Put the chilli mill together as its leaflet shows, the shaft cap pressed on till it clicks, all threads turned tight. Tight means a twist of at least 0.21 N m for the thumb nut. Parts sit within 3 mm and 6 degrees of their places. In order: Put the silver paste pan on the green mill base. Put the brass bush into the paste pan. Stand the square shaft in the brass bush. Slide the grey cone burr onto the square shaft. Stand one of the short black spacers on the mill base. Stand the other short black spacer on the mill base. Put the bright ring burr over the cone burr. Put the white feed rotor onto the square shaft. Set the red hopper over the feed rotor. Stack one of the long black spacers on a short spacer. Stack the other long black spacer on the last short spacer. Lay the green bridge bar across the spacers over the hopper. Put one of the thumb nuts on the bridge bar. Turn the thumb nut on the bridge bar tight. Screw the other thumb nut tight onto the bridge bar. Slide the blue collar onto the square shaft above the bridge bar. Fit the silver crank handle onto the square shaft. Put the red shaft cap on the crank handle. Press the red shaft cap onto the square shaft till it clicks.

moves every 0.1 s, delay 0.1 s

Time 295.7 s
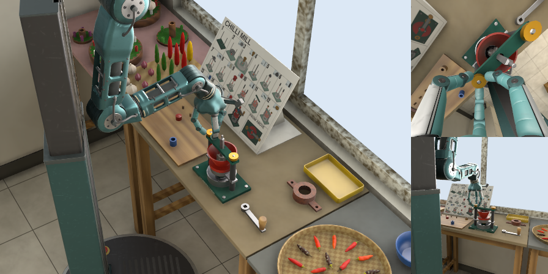C543 R504854641505600492434497425027t500478652i518511652m481511652e432799601

R501500501498450504500
R501500500498449504500m501500500
R501500500497449504500t500501500i499500500
R500500500497449504500t500505500i497498500m503498500
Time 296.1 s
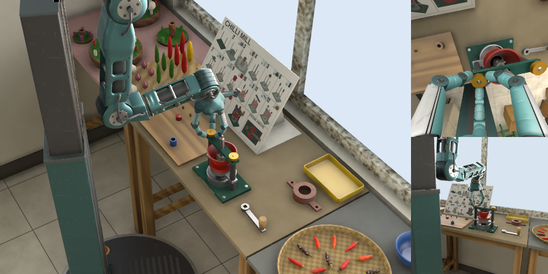C543 R504855642505600492496492400030t500476652i519511652m479512652e439801606

R501500500497450504500
R501500500498466503500t500499500m503498500
R500500500499485502500t500503498i497498498m504498498
Rt500506497i493496496m508495496
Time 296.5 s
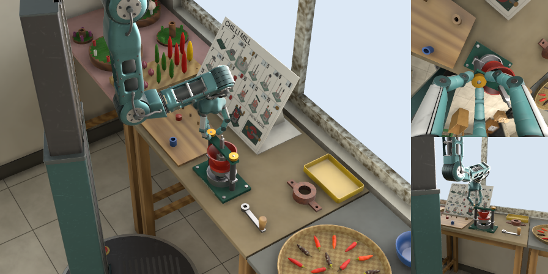C543 R505854642506600492559490420027t500478653i518510652m481511653e450802610

Rm507496496
hold
hold
Rm506497498
hold
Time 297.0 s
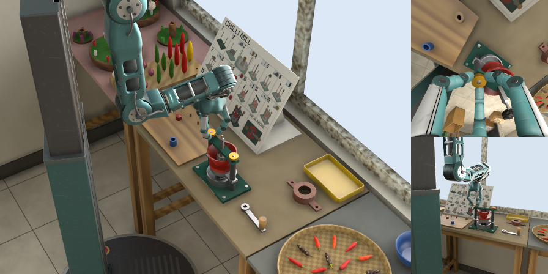C543 R505855642505600492560491420025t500479652i517510652m482510652e450802610

hold
R499500500501521498500
R499500500502541497500
R499500500503550496500
R499500500503551495500t500506498i493496497m507496497
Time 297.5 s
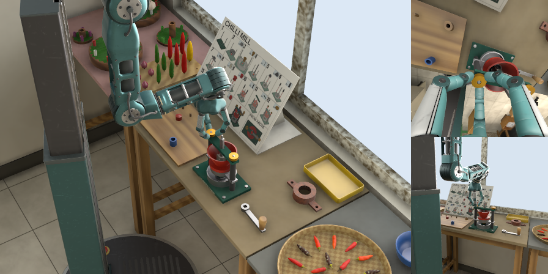C543 R504855642505600492527491404024t500479652i517510652m482510652e445801609

R498500500503551495500t500507497i492495496m508496496
R499500500503551496500t500506498i493496497m506497497
R499500501503549496500t500502499i498499499m502499499
R499500501502545496500t500499500i501500500m499501501
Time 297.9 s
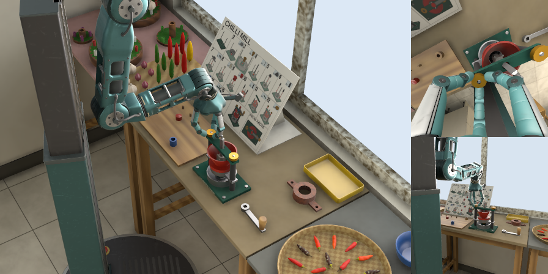C543 R504855641504600492454495411024t500479652i517510652m482510651e434800604

R499499501501518497500i501501500m498501501
R500499501499483500500t500498500i502501500m498501501
R500500500498460503500m498501500
R501501501498451504500
